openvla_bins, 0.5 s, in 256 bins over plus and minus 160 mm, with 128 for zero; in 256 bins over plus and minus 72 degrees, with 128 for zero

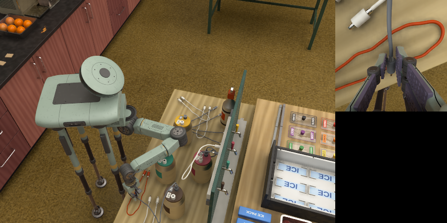R -194 504 1953, 11 72 69, -71 54 -45, 16. Base. Camera 1822, -4 -67 -75

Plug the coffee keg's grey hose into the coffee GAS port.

123 95 87 132 152 145 0 128 128 128
